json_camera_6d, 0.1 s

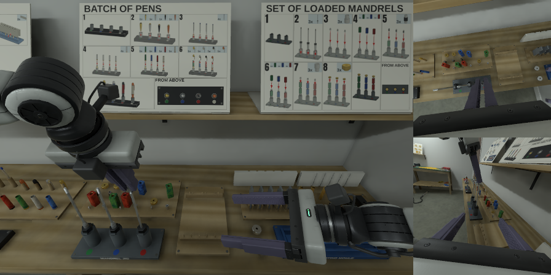R 60 181 411, -89 14 43, 31 -49 81, 100. L -176 105 413, 1 60 80, 100 0 -1, 11. Base. Head 4 31. Camera 1367, 0 -86 -52
{"right": {"position": [0.060, 0.181, 0.411], "rotation": [-0.321, -0.862, -0.392, 0.314, -0.488, 0.815], "gripper": 0.100}, "left": {"position": [-0.176, 0.105, 0.413], "rotation": [0.005, -0.799, 0.601, 1.000, 0.000, -0.009], "gripper": 0.011}, "base": [0.000, 0.000, 0.000], "head": [0.072, 0.542]}

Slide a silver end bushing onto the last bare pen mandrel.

{"right": {"position": [0.060, 0.181, 0.411], "rotation": [-0.321, -0.862, -0.392, 0.314, -0.488, 0.815], "gripper": 0.100}, "left": {"position": [-0.176, 0.118, 0.420], "rotation": [0.006, -0.799, 0.601, 1.000, 0.001, -0.009], "gripper": 0.000}, "base": [0.000, 0.000, 0.000], "head": [0.073, 0.542]}
